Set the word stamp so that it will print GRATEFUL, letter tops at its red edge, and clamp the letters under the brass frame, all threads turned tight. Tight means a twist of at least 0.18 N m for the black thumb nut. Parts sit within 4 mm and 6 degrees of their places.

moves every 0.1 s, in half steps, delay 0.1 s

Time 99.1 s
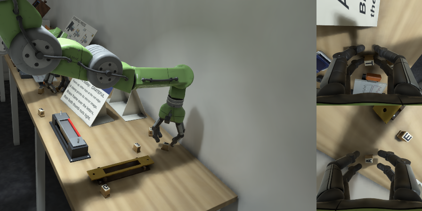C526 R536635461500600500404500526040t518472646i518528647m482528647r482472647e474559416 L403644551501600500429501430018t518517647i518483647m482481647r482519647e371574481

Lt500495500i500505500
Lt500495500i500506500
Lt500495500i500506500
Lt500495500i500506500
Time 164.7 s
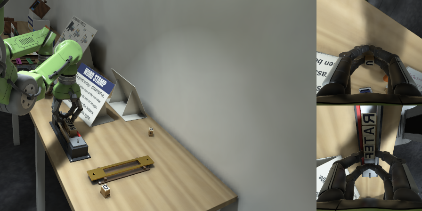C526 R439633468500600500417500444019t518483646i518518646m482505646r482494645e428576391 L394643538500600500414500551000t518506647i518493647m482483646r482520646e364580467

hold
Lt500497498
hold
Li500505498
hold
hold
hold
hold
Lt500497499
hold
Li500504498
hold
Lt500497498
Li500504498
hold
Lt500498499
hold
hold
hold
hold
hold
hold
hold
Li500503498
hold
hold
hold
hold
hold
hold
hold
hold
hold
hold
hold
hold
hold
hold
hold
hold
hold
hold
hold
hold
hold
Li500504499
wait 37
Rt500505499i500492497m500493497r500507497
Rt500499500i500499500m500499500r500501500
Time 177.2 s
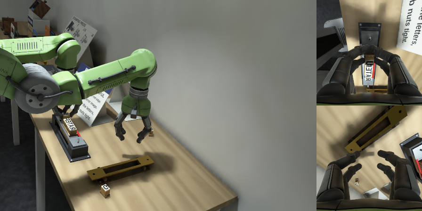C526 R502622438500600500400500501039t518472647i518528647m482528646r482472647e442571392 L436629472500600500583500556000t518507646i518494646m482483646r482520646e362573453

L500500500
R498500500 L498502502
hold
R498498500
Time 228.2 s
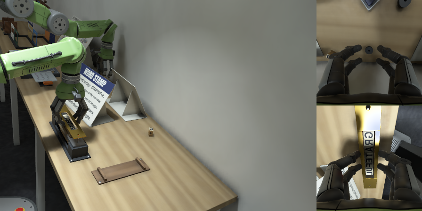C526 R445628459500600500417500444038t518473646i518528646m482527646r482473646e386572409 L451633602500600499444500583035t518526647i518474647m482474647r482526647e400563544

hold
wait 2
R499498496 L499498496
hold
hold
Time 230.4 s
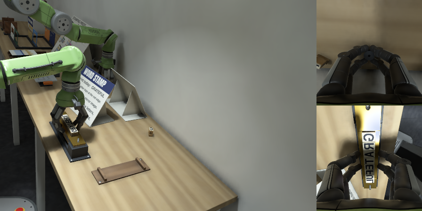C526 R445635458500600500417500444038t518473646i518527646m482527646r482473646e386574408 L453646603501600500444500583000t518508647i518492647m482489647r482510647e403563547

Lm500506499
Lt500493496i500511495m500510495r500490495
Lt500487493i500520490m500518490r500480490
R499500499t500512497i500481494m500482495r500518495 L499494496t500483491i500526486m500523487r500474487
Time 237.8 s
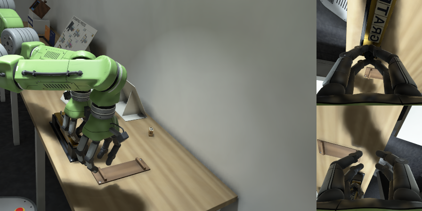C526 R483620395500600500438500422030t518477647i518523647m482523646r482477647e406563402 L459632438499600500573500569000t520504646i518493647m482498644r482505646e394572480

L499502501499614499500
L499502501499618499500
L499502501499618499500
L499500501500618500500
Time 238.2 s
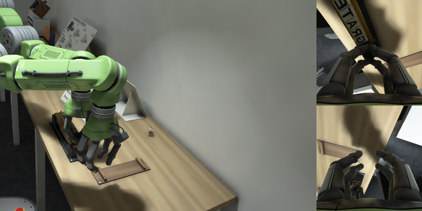C526 R483620395500600500438500422030t518477647i518523647m482523646r482477647e406563402 L459632438500600500600500502000t520502645i518495647m482498644r482504646e394570480

L499502501500618500500
L499502501500618500500
L499500501499618501500
L499500501499618501500i500521488
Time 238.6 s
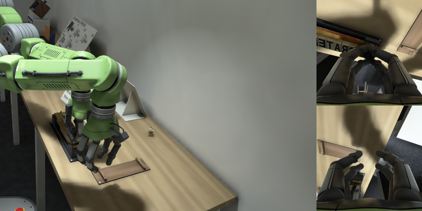C526 R483620395500600500438500422030t518477647i518523647m482523646r482477647e406563402 L459632438500600501561501421000t520501645i518494647m482498644r482504646e394567480

L497500500497618500500
L497500500499618499500e500484500
L497500500499618499500
L497500500499618499500
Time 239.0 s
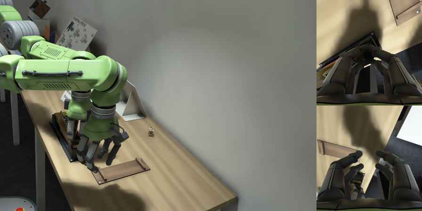C526 R483620395500600500438500422030t518477647i518523647m482523646r482477647e406563402 L459632438500600500493500400000t520501644i518493647m482498644r482504646e394565480

L497500500499618501500
L497500500499610501500
L497500500500572500500
hold
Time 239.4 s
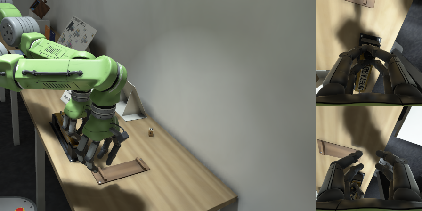C526 R483620395500600500438500422030t518477647i518523647m482523646r482477647e406562402 L459632438499600500423500437000t520500644i518493647m482498644r482504646e394562480

hold
L497500500499500501500
hold
hold
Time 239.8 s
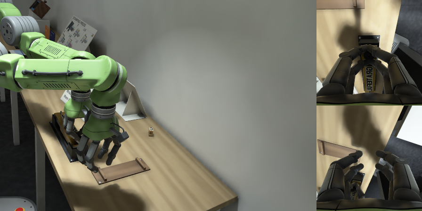C526 R483620395500600500438500422030t518477647i518523647m482523646r482477647e406562402 L459632438500600500415500448000t520500644i518493647m482498644r482504646e394562480

L499498501500500500500
hold
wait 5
Lt499492495i500521489m500512493r500484491
Li500521489m500511493r500485491
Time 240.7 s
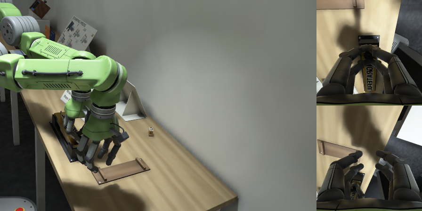C526 R483620395500600500438500422030t518477647i518523647m482523646r482477647e406562402 L459632438499600500415500448000t520501644i518493647m482498644r482504646e395562480

Lt499496496i500516491m500508494r500489492
L497500500t499506499i500503496m500496499r500501497
L496500499500498500500t499516501i500490500m500485502r500513501
L496498499t499519503i500484502m500480504r500517503
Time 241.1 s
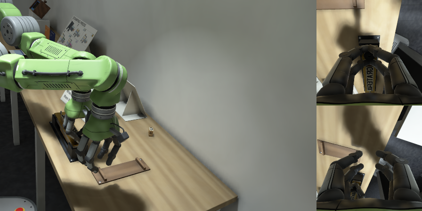C526 R483620395500600500438500422030t518477647i518523647m482523646r482477647e406562402 L459632438499600500415500448000t520503643i518494645m482497642r482505643e395562480

Lt499518503i500483503m500479505r500519504
Lt499508502m500484504r500509502
Lt500501500i500497500m500496501r500502500
Lt500497501i500502500m500502500r500498500
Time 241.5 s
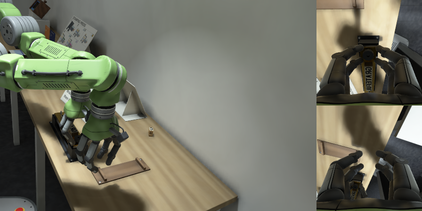C526 R483620395500600500438500422030t518477647i518523647m482523646r482477647e406562402 L458632438499600500415500447029t518522646i518478648m482476647r482522647e395562480

Lt500497500i500504499m500505499r500497500
Lt500497500r500497500
Lm500503500
Lt500501500i500499500m500499500r500502500
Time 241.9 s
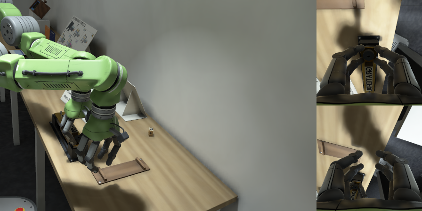C526 R483620395500600500438500422030t518477647i518523647m482523646r482477647e406562402 L459632438499600500415500447022t519519646i518481647m482480647r482519647e395562480

L499482501t500508500i500493500m500493500r500508500
L500456503500498500500i500492500
L503430520500484500500i500494500
L505414544500462500500r500502500
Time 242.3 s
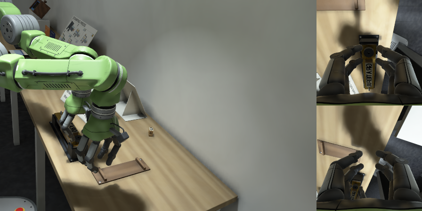C526 R483620395500600500438500422030t518477647i518523647m482523646r482477647e406562402 L459627438500600500416500446034t519525646i518475647m482475647r482525647e394560480

L510416568500438500500
L514428586500420500500
L516438599501410501500
L516440602503406503500
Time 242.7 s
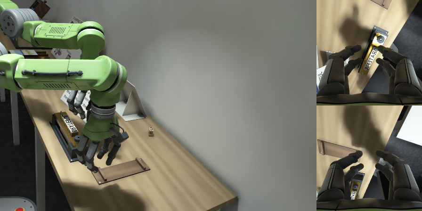C526 R483620395500600500438500422030t518477647i518523647m482523646r482477647e406562402 L461611452500600499448499415037t519526646i518474647m482474647r482526647e392557485

L517440600503406503500
L517440600501406501500
L514444603503404500500
L510448605503402500500
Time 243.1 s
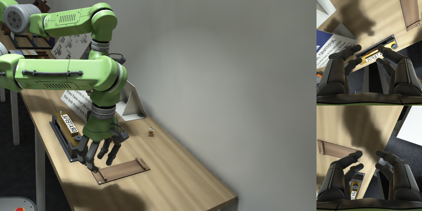C526 R483620395500600500438500422030t518477647i518523647m482523646r482477647e406562402 L465599472500600499511499401037t519526646i518474647m482474647r482526647e392554492

L497462606503398503500
L486478606503394503500
L479492605501392501500
L473498605501392501500
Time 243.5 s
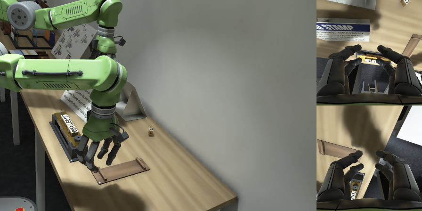C526 R483620395500600500438500422030t518477647i518523647m482523646r482477647e406562402 L465592493500600500574500433037t519526646i518474647m482474647r482526647e392552498

L471500605501392501500
L471500602503392503500
L471502602503392503500
L471500602501392501500
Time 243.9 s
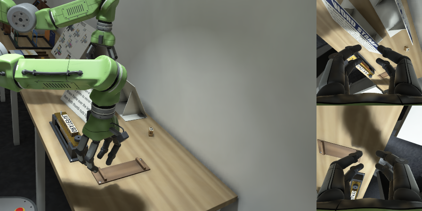C526 R483620395500600500438500422030t518477647i518523647m482523646r482477647e406562402 L459592514500600499600500502037t519526646i518474647m482474647r482526647e388555504

L471500602501392501500e495504528
L472500604501392501500e498498528
L471502602501394501500e499496530
L468504602501394501500e499498530
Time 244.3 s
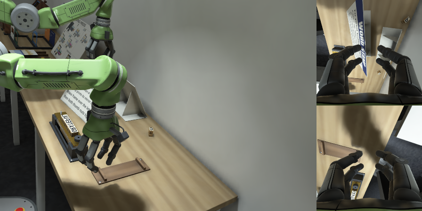C526 R483620395500600500438500422030t518477647i518523647m482523646r482477647e406562402 L454592535500600499571501571037t519526646i518474647m482474647r482526647e386556509

L462512597501394501500e496502530
L455526595503394503500e488508524
L448540591503396500500e483512520
L443546587503398500500
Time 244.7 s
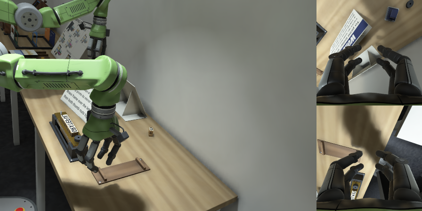C526 R483620395500600500438500422030t518477647i518523647m482523646r482477647e406562402 L446596555499600499504501600037t519526646i518474647m482474647r482526647e385557515

L441552584503400500500
L442552586503402500500
L442554586501402501500
L442552586501400501500
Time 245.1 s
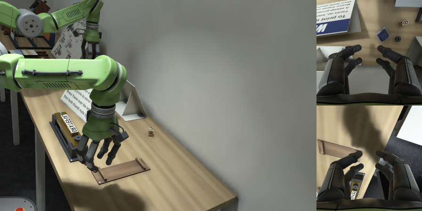C526 R483620395500600500438500422030t518477647i518523647m482523646r482477647e406562402 L433608575500600499431500572037t519526646i518474647m482474647r482526647e382566522

L441550584501400501500
L442552583503402500500
L443554582503404500500
L446556576503408500500
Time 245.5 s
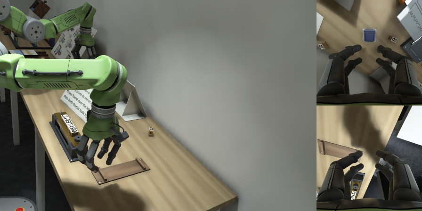C526 R483620395500600500438500422030t518477647i518523647m482523646r482477647e406562402 L423618590500600499402500520037t519526646i518474647m482474647r482526647e381571528

L456560560503428500500
L472564537503454500500
L488552516503478500500
L497530503
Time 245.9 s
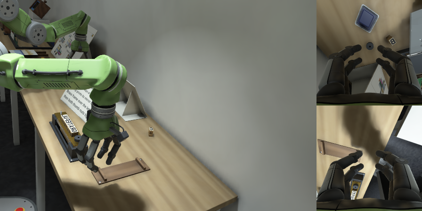C526 R483619396500600500438500422030t518477647i518523647m482523646r482477647e406562402 L415631602500600499403499475037t519526646i518474647m482474647r482526647e380575534

L500512497
hold
hold
L499498499500500500500
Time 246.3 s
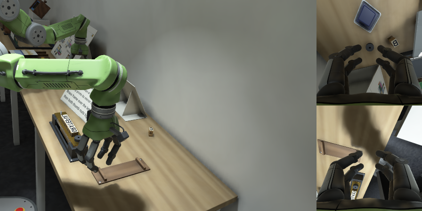C526 R483620395500600500438500422030t518477647i518523647m482523646r482477647e406562402 L415633602500600500403500474037t519526646i518474647m482474647r482526647e379577534

hold
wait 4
L500498497
hold
L499498496
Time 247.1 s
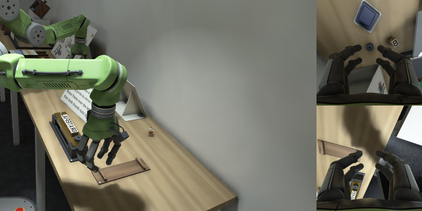C526 R483620395500600500438500422030t518477647i518523647m482523646r482477647e406562402 L416633602500600500404500474037t519526646i518474647m482474647r482526647e380577534

hold
hold
L496518499t500498501i500504500m500503500r500496500e499516499
L496540499t500496501i500506500m500505500r500495500
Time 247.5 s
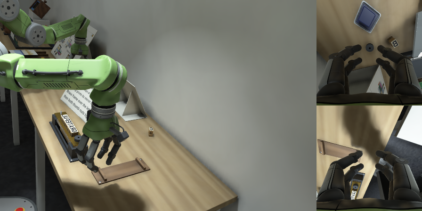C526 R483619395500600500438500422030t518477647i518523647m482523646r482477647e406563402 L415634601500600500403500474037t519526646i518474647m482474647r482526647e379577534

L494552497t500496500m500505500r500495500
L497546500501498499500t500494500i500505500m500505500r500495500
L496538499t500496499i500506499m500505499r500495499
L497522497501500499500t500498500i500502500m500502500r500498500
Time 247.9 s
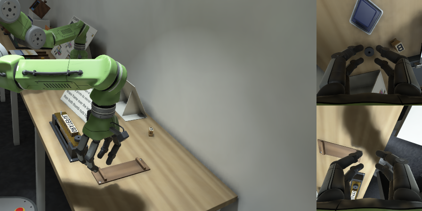C526 R483619395500600500438500422030t518477647i518523647m482523646r482477647e406563402 L415643601499600500404499473027t519522647i518479647m482479647r482521647e379580533

L499508499t500499500
hold
L499498499i500499500
Lt500497500i500503500m500503500r500497500
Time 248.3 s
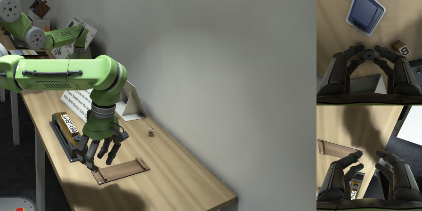C526 R483620395500600500438500422030t518477647i518523647m482523646r482477647e406563402 L415646601500600500404500473021t519519647i518482647m482481647r482519647e379581533

Lt500495500i500506500m500505500r500495500
Lt500495500m500505500r500495500
Lt500495500i500506500m500505500r500495500
Lt500495500i500506500m500505500r500495500
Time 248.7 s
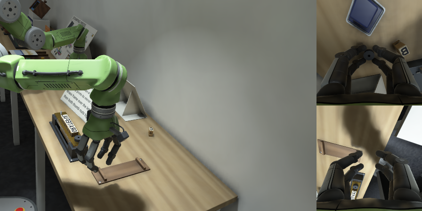C526 R483620395500600500438500422030t518477647i518523647m482523646r482477647e406563402 L415646601500600500404500473010t519513647i518487647m482486647r482514647e379581533

Lt500495500i500506500m500505500r500495500
Lt500495500i500506500m500505500r500495500
Lt500495500i500505500m500505500r500494500
Lt500495500i500500499m500506500r500500499
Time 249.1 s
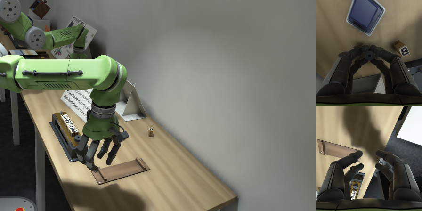C526 R483620395500600500438500422030t518477647i518523647m482523646r482477647e406563402 L415646601500600500404500473000t519508647i518492648m482490647r482510647e379581533

Lt500499499i500503499m500502499r500497499
Lt500495497i500510496m500508496r500491496
Lt500491495i500517493m500513493r500484493
Lt500488494i500519490m500517491r500482491
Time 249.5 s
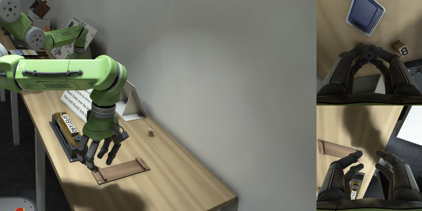C526 R483620395500600500438500422030t518477647i518523647m482523646r482477647e406563402 L415646601500600500404500473000t519507646i518494647m482492646r482508647e379581533

Lm500515493
Li500517491r500485493
hold
hold
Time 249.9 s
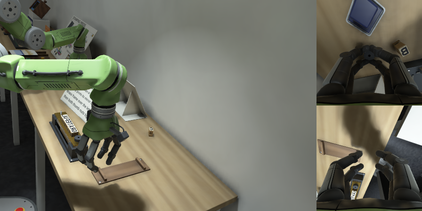C526 R483620395500600500438500422030t518477647i518523647m482523646r482477647e406563402 L415646601500600500404500473000t519506646i518495646m482495645r482506646e379581533

hold
hold
hold
R486500517t500506500i500495500m500496500r500505500 L503474491500504500500
R474500539 L511446480500512500500
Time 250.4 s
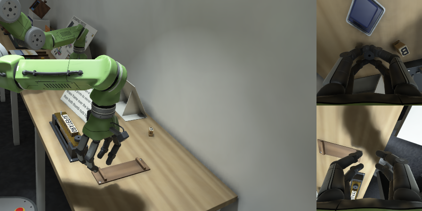C526 R482620397500600500438500422028t518478647i518522647m482523646r482478647e405564402 L415645601500600500403500474000t519506646i518495646m482494645r482506646e379581533

R461500563i500495500m500496500r500505500 L525430460500526500500
R455502576i500499500m500499500r500501500 L537428439500538500500
R449502584t500505498i500494498m500495498r500506498 L547430426500546500500
R448504586t500501500i500498500m500497500r500501500 L552430420500548500500
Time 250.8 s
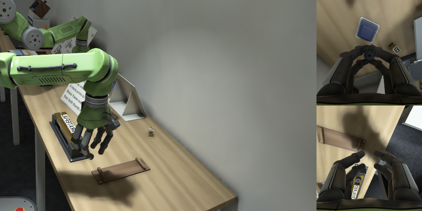C526 R475620409500600500438500422019t518483647i518518647m482519646r482482647e399565405 L421632593500600501400500493000t519506646i518495646m482494645r482506646e379580529

R449502587r500501500 L552432417499550501500
R449504587t500498501i500501501 L551432419497550500500
R450506583 L551434421497550500500
R453512577 L552434420497550500500
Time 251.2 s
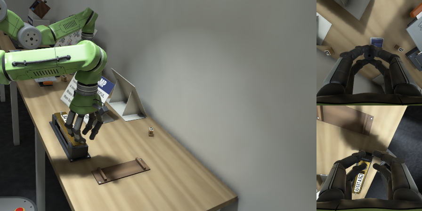C526 R465621427500600499438500422016t518484647i518516647m482516646r482484646e391567407 L431619576500600501404500527000t519506646i518495646m482494645r482506646e380577522

R464524557 L552434420499550501500
R478532534 L551434419499550501500
R490528513 L551434419497550500500
R497516503 L551434419499550499500
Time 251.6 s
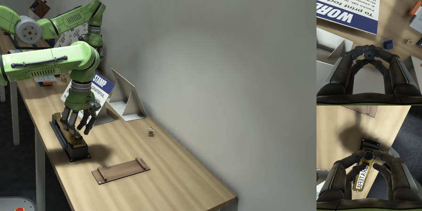C526 R458626438500600499438500422016t518484647i518516647m482516646r482484646e388569407 L442606561500600501419499559000t519506646i518495646m482494645r482506646e383570517

L548436416500552500500
L544444412500554500500
L534460402497560500500
R499500499 L525478394497564500500
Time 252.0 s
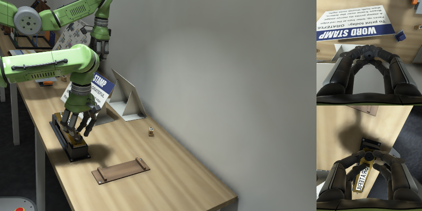C526 R458627438500600500438500422016t518484647i518516647m482516646r482484646e388570407 L452593541500600501451499587000t519506646i518495646m482494645r482506646e386558511

Re501502501 L517490388499566501500e488476466
L515498387500566500500e491490469
Re501494501 L510504387499566499500e497502483
Re500496500 L501512390497564500500e490510473
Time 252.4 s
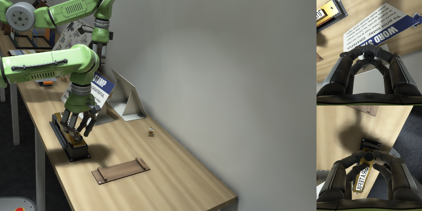C526 R458627438500600500438500422016t518484647i518516647m482516646r482484646e388571407 L456592521500600501490499600000t519506646i518495646m482494645r482506646e385555506

L480526400497556500500
L458544412499548499500
L441556423499542499500
L434560428499538501500
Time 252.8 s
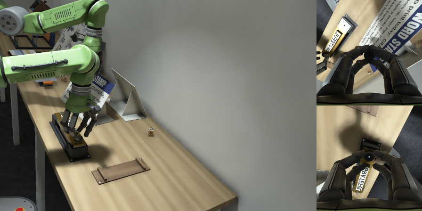C526 R459627438500600500438500422016t518484647i518516647m482516646r482484646e388570407 L451599501501600501528499596000t519506646i518495646m482494645r482506646e379559501

L434562430499534501500e436534497
L437564433500534500500e439528502
Re500494500 L438566437500532500500e444530507
L445568444499528501500
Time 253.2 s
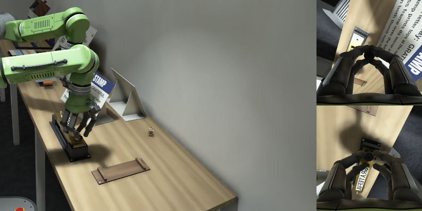C526 R458627438500600500438500422016t518484647i518516647m482516646r482484646e388571407 L438612487500600501552499586000t519506646i518495646m482494645r482506646e366567500

L460568461497520500500
L477564478497512500500
L491542492
L497522497
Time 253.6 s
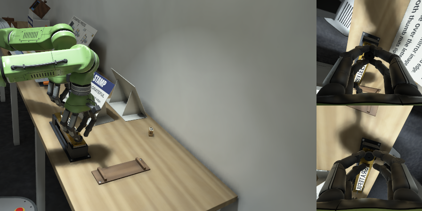C526 R458627438500600500438500422016t518484647i518516647m482516646r482484646e388569407 L431625479500600501562500578000t519506646i518495646m482494645r482506646e359573502

L500506500
L497502500
hold
hold
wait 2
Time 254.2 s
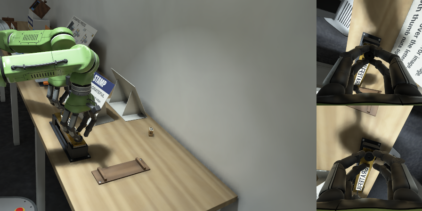C526 R459627438500600500438500422016t518484647i518516647m482516646r482484646e388569407 L431627479500600500562500578000t519506646i518495646m482494645r482506646e358574502

hold
hold
R499500499 L499500501
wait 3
L499504499
L499508499
L497510500
L497508500
